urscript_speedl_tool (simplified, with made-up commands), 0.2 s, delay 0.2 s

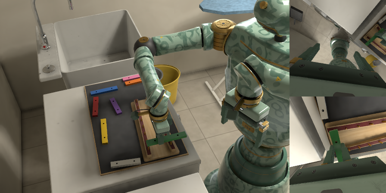R 3 968 829, 1 100 1, -25 -1 97, 22. L 234 728 641, 0 100 0, -62 0 79, 110. Base. Camera 1056, -4 67 74, 100 6 0

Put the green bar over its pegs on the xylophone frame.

right: speedl(in_tool([0.017, -0.001, 0.002, 0.00, 0.00, 0.00]), a=5)
right: rq_move(255)
left: speedl(in_tool([0.000, 0.000, 0.000, 0.00, 0.00, 0.00]), a=5)
left: rq_move(0)
set_base([0.000, 0.000, 0.00])
